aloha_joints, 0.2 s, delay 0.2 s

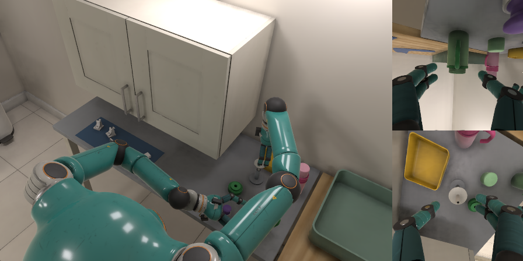R joints 102 41 -61 52 -97 99 10, 644 -187 152, 0 0 -100, -93 -36 1, 67, tips 0 -43 145, 12 42 147, -12 42 147. L joints 78 24 -78 113 1 -47 -24, 401 -226 101, 44 -83 -34, 89 46 1, 77, tips 0 48 146, 12 -46 147, -12 -47 147. Torso joints 436. Base. Camera -194 -353 1063, 63 34 -70, 51 -86 3
[1.367, 0.418, -1.358, 1.979, 0.020, -0.815, -0.418, 0.61, 0.000, 0.048, 0.146, 0.012, -0.046, 0.147, -0.012, -0.047, 0.147, 1.777, 0.719, -1.067, 0.901, -1.695, 1.720, 0.178, 0.53, 0.000, -0.043, 0.145, 0.012, 0.042, 0.147, -0.012, 0.042, 0.147, 0.436, 0.000, 0.000, 0.000]

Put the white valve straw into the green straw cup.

[1.367, 0.418, -1.358, 1.980, 0.020, -0.815, -0.418, 0.62, 0.000, 0.048, 0.146, 0.012, -0.046, 0.147, -0.012, -0.047, 0.147, 1.720, 0.710, -1.083, 0.914, -1.717, 1.655, 0.182, 0.40, 0.000, -0.034, 0.145, 0.012, 0.033, 0.147, -0.012, 0.033, 0.147, 0.436, 0.000, 0.000, 0.000]
